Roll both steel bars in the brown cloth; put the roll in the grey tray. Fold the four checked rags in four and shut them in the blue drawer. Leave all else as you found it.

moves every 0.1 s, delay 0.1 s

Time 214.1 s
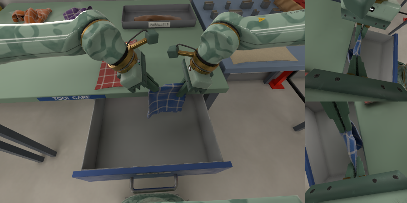C556 R524599324469595500493498600005e604526298 L505590322556583505507502400003e405540296 E497556

R502500519 L501500519
R502501519 L502500520
R503501519 L503500520500499500500
R504500520 L504500520
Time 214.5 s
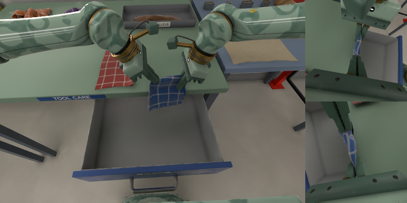C556 R524599333470595498493500600005e601527300 L505590331556583504507500400003e409540297 E497556

R504500520 L503500520
R504500520 L503500520
R504501519 L503500520
R503501519 L503500519
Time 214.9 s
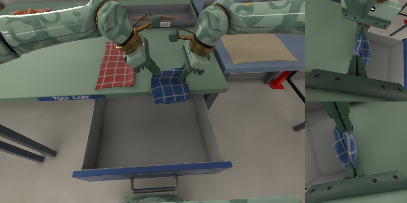C556 R526599341470595498493500600005e599528302 L507590340556583504507500400003e414541299 E497556

R503500519 L503500519
R503500518 L503500518
R502500517 L502500517
R502500516 L501500516
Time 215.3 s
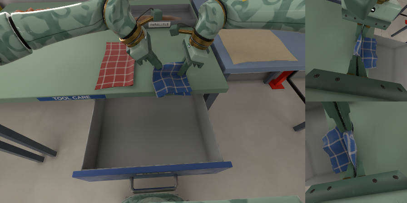C556 R527600350470595498493500600005e595529304 L508591348556583504507500400003e419541301 E497556

R501500515 L501500515
R502501515 L502500515
R502501515 L502500515
R501500515 L501500516
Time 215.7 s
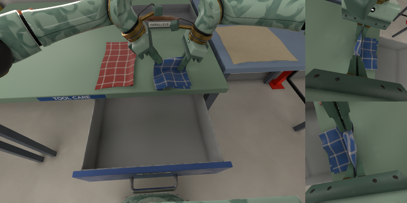C556 R528600357470595498493500600005e592531306 L509591355556583504507500400003e425542303 E497556

R502500515 L501500516
R501501515 L502500514500500499500
R501501512 L501500511
R501500508 L500500508
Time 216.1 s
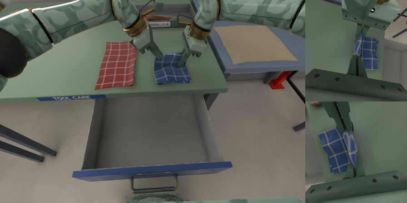C556 R528600363469595498493500600005e587532307 L509592361556583504507500400003e431542304 E497556

L501499504
hold
hold
hold
R500499502499500500518 L499500501500500500519
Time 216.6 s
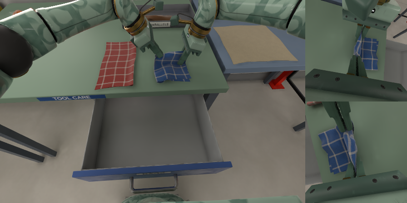C556 R529600365470595498493499600005e585533308 L510592363556583504507500400003e433542304 E497556

R499498504 L499501503
R499498505 L499502506
R499497506 L500502507
R499497507 L500502507
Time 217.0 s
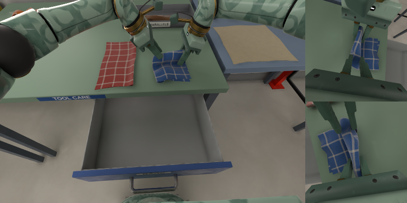C556 R529600366470595497493501600023e583533308 L509592365556583504507500400022e435542304 E497556

R499497508 L499502507
R499497508 L499502508
R498497508 L499502508
R499497509 L500502508
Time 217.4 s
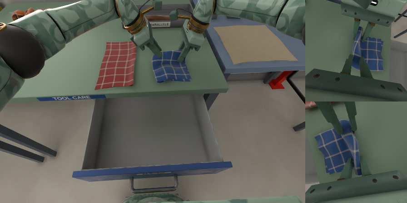C556 R528599370469595498493500600023e579533309 L509593368556583504507500400022e440543304 E497556

R499496510 L499503509
R499496510 L499503509
R499496509 L499502508
R499496507 L500501507
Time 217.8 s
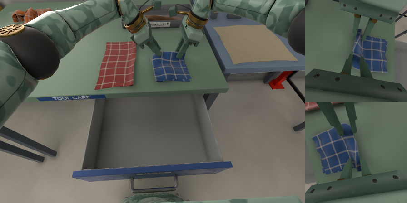C556 R528598374469595497493500600023e573534311 L508595372556583504507500400022e447543304 E497556

R499497505 L500501505
hold
hold
hold
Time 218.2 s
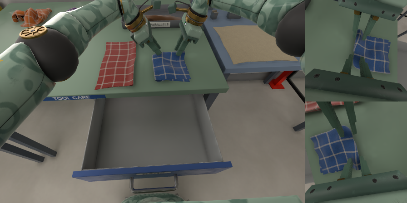C556 R527597377469595497493500600023e569535311 L508596374556583504507500400022e455543303 E497556

R501493499 L498493498
R503487498501500500500 L496486497
R506481496 L492480494500500501500
R512478492 L488478489500500502500
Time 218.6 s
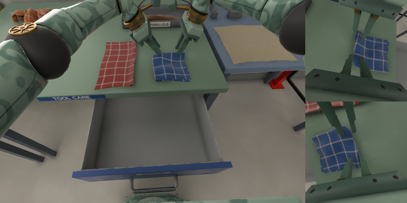C556 R528595376470595498493500600023e571533311 L507593374556583504507500400022e451542304 E497556

R523477485500500501500 L477478480500500506500
R532479479500500502500 L468479472499500511500
R537479475 L464480468499501513500
R537481475499500502500 L465481468498501513500
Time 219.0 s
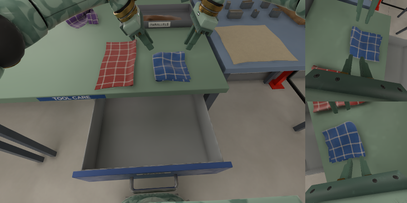C556 R537586371468595499493499600023e586526307 L499584366548587505507501400022e432535304 E497556

R530485479e533488482 L470486474498500510500
R521490485499500501500e521490487 L479490482498500507500
R511495492e511497493 L489495490
Re503500498 L496498496499500502500
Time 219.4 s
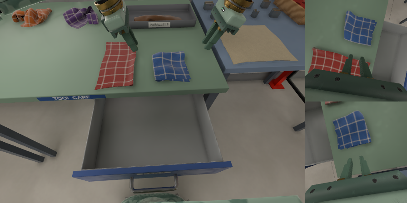C556 R549579362466594499494499600023e601521300 L487578356535594503507501400022e418526300 E497556

hold
hold
R497500499501496498540 L497499499
R495501499502492496540 L493499499
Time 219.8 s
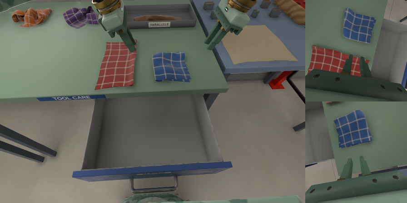C556 R550579362466594498493499600023e601521299 L485578355534594503507500400022e418525300 E497556

R492501499503489494531 L488499499
R490501499505486493500 L485500498
R489502499505485492500 L485500497
R489502499505485491500 L485499497500501501500
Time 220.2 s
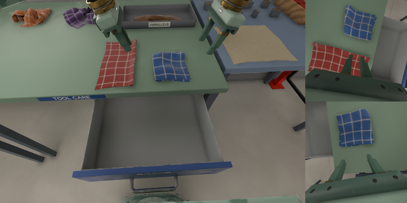C556 R547580362474597498478496597064e597520301 L481577355534594503507500400022e415525299 E497556

R489502500505485491500 L485499498
R488502500505484492500 L485500498500500501500
R488502499505484492500 L485500498
R489501499506485492500 L485499498
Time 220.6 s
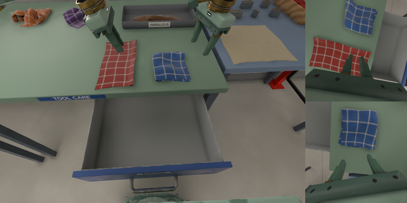C556 R542581362486599501455493589064e591517303 L475578354533594502506500400022e410525297 E497556

R489501500506485492500 L485499498
R489502500505485492500 L485500498500500501500
R489502500505485491500 L485500498
R489501500505485491500 L485499498
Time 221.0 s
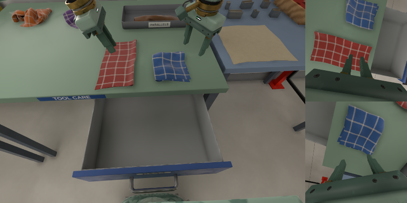C556 R538582362497600507436492576064e585515305 L468578354532595503507500400022e406525295 E497556

R489501500505485492500 L485499498
R490503500505484492500 L485499498
R491504501505484492500 L486499498500500501500
R491503501506485493500 L486499498
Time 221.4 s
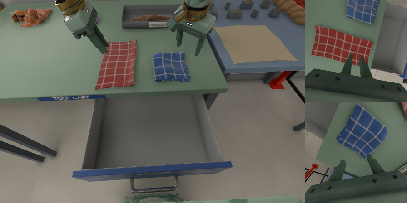C556 R533584362507599516419497559064e580513306 L462578353532595503507500400022e402525293 E497556

R491504500507484495500 L486500499499500502500
R492505500507484497500 L486500499499500502500
R492507500507483498500 L488499499500500502500
R492507500507483499500 L488499499500500502500
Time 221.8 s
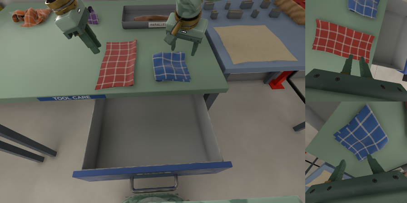C556 R529586362510596527408499538064e578512306 L456578353530596502507500400022e400524291 E497556

R493507499507483499500 L487499499500500502500
R494508499507484498500 L487499499500500502500
R494508499507484498500 L487500499500500502500
R494508500506484499500 L488500499500500502500
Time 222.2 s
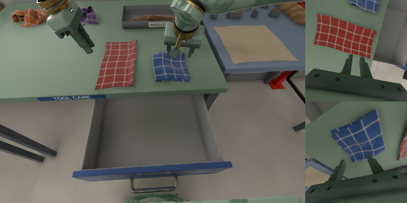C556 R526589362504592539401498514064e580513305 L450577353527596502507500400022e397523290 E497556

R495506500505487499500 L490499500500500502500
R497504499504491499500 L493499500500500502500
R498502499502495500500
hold
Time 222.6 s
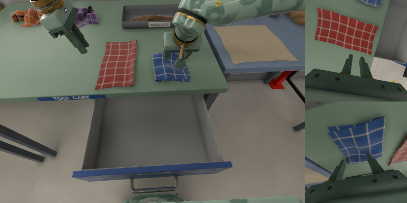C556 R524592362497589546400500495064e583514305 L446578353524597502507500400022e396523289 E497556

hold
hold
R500503499
R500508499
R500513500
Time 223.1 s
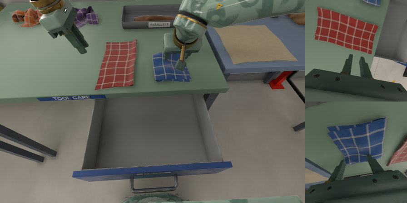C556 R524593362496589546400499493064e583515305 L446578353524597502507500400022e396523289 E497556

R500515500501500499500
R500513499
R500510499
R501507500
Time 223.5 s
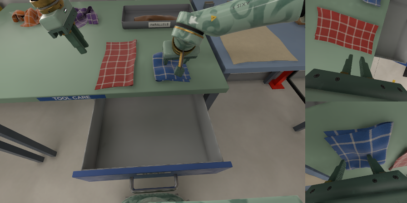C556 R524599362497588547400500493064e582518307 L446578353524597502507500400022e396523289 E497556

R501505500
R500504499
hold
R500502499
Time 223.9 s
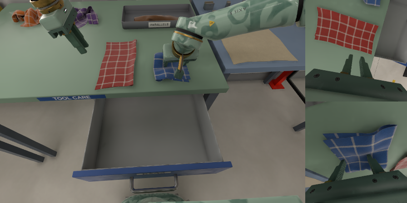C556 R524601363497588547400500493064e581520307 L446578353524597502507500400022e396523289 E497556

hold
hold
R500501499500500500490
R500501499500500500490
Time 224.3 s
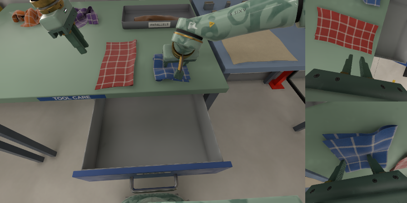C556 R524601363497588547400500493064e582520307 L446578353524597502507500400022e396523289 E497556

R500501499499500500490
R501501500499500499490
R501501500500500499490
R501501500500500500490
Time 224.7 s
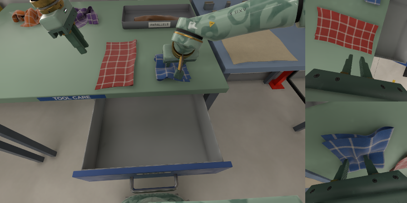C556 R524602363497588547400500493041e582520307 L446578353524597502507500400022e396523289 E497556

R501501499500501500490
R501501499500501500490
R500501499500500499490
R500501500500500499490
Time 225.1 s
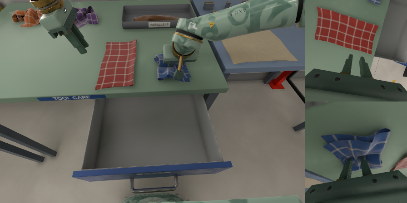C556 R524602362497588547400500494021e582520307 L446578353524597502507500400022e396523289 E497556

R500500500500500500490
R500500499500500500492
R500500499500500500494
hold
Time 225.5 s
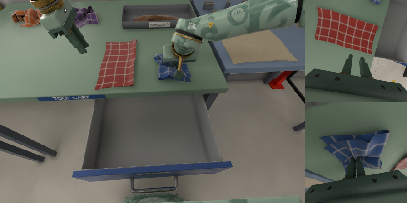C556 R524602362497588547400500493003e581520307 L446578353524597502507500400022e396523289 E497556

hold
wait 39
R500496500
R500492500
R500489499
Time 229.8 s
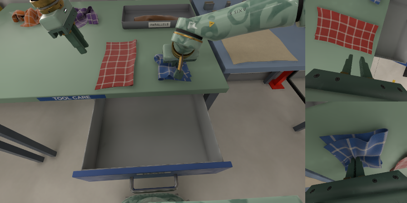C556 R524601362497588547400500493003e581519307 L446578353524597502507500400022e396523289 E497556

R500489499
R501489500
R501490500
R500494500
